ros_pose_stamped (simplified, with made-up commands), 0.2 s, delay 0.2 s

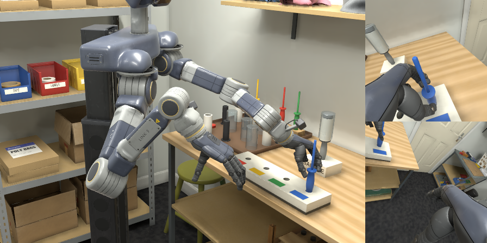R 363 -436 216, 0 0 -100, 100 0 0, 96, tips 15 -12 123, 21 106 124, 4 106 125, -13 107 122, -28 104 102. L 637 -123 116, 32 -25 -91, -67 -74 -3, 43, tips 15 -18 125, 24 -76 125, 6 -76 125, -10 -41 61, -22 -40 55. Base. Camera 454 -1413 731, -18 92 -34, 98 19 1
right_pose: {position: {x: 0.3630, y: -0.4362, z: 0.2165}, orientation: {x: -0.707, y: -0.707, z: 0.000, w: 0.002}}
right_gripper: {position: 0.0960}
right_thumb: {thumb_x: 0.0149, thumb_y: -0.0120, thumb_z: 0.1231}
right_index: {index_x: 0.0211, index_y: 0.1056, index_z: 0.1242}
right_middle: {middle_x: 0.0039, middle_y: 0.1063, middle_z: 0.1253}
right_ring: {ring_x: -0.0125, ring_y: 0.1067, ring_z: 0.1216}
right_little: {little_x: -0.0281, little_y: 0.1043, little_z: 0.1022}
left_pose: {position: {x: 0.6365, y: -0.1233, z: 0.1163}, orientation: {x: 0.911, y: -0.354, z: 0.201, w: 0.061}}
left_gripper: {position: 0.0432}
left_thumb: {thumb_x: 0.0146, thumb_y: -0.0179, thumb_z: 0.1245}
left_index: {index_x: 0.0239, index_y: -0.0760, index_z: 0.1255}
left_middle: {middle_x: 0.0058, middle_y: -0.0763, middle_z: 0.1255}
left_ring: {ring_x: -0.0100, ring_y: -0.0407, ring_z: 0.0613}
left_little: {little_x: -0.0216, little_y: -0.0396, little_z: 0.0555}
base: {forward: 0.0000, left: 0.0000, turn_left: 0.000}

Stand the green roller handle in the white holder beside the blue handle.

right_pose: {position: {x: 0.3629, y: -0.4362, z: 0.2162}, orientation: {x: -0.707, y: -0.707, z: 0.000, w: 0.002}}
left_pose: {position: {x: 0.6365, y: -0.1228, z: 0.2000}, orientation: {x: 0.911, y: -0.355, z: 0.200, w: 0.062}}
left_gripper: {position: 0.0443}
left_thumb: {thumb_x: 0.0146, thumb_y: -0.0172, thumb_z: 0.1245}
left_index: {index_x: 0.0238, index_y: -0.0760, index_z: 0.1254}
left_middle: {middle_x: 0.0064, middle_y: -0.0767, middle_z: 0.1255}
left_ring: {ring_x: -0.0100, ring_y: -0.0406, ring_z: 0.0647}
left_little: {little_x: -0.0214, little_y: -0.0393, little_z: 0.0587}
base: {forward: -0.0002, left: 0.0000, turn_left: 0.000}
